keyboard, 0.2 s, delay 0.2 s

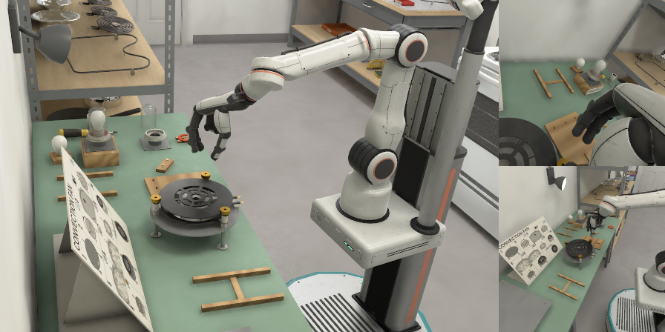R -63 717 1382, -11 99 -8, -80 -4 60, 40, tips 22 35 177, 34 96 178, 9 97 178, -14 57 94, -30 55 85. Base. Camera 919, 4 48 88, 100 -8 0

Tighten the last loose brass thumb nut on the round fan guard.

> a4 r23 w3 i2 q7 j4 x1
